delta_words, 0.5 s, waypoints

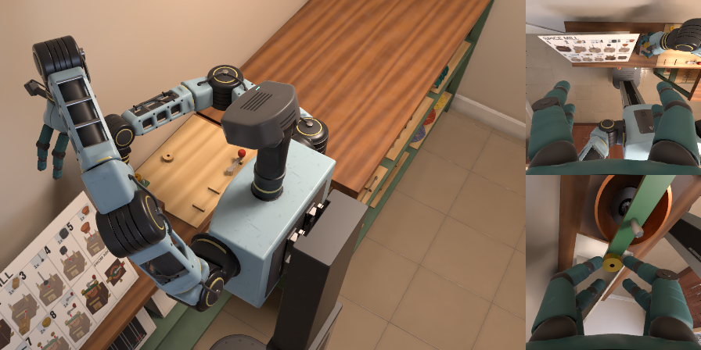R -244 1400 1066, -3 95 -31, 99 0 -10, 25, tips 19 -20 131, 19 21 131, -19 21 131, -19 -20 131. L -274 989 891, 0 100 0, 51 0 86, 112, tips 19 66 131, 19 -66 131, -19 -66 131, -19 66 131. Base. Camera 1572, 7 76 65, 100 -9 0

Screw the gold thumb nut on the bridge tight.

R right 6 down 1 near 1 ccw 23 tipleft 1 close 15t500508497i500485495m500486496r500515496 L near 1 tipaway 0 B500500500
